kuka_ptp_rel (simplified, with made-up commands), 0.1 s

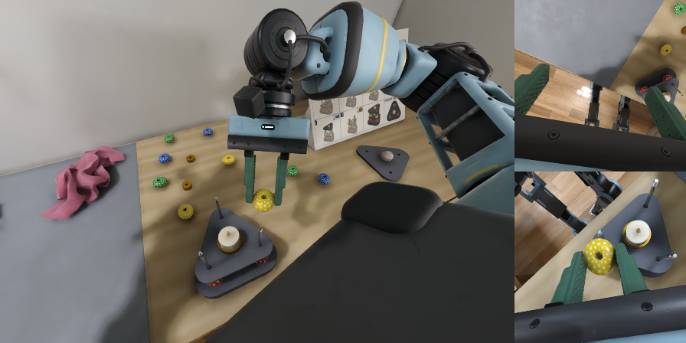R joints 124 57 -77 124 -49 88 -66, 341 -168 175, -41 39 -82, 70 72 -1, 34. L joints 160 28 -90 74 -62 115 -128, 515 185 387, 0 0 -100, 0 -100 0, 110. Torso joints 316. Base. Head -38 48. Camera 204 -48 435, 53 -41 -75, -61 -79 0

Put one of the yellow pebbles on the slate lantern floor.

R: PTP_REL {A1 0.05, A2 -0.61, A3 0.15, A4 1.31, A5 -0.06, A6 -1.07, A7 1.59}
R: GRIP(23.7)
L: PTP_REL {A1 0.00, A2 0.05, A3 0.00, A4 0.03, A5 0.00, A6 0.00, A7 -0.01}
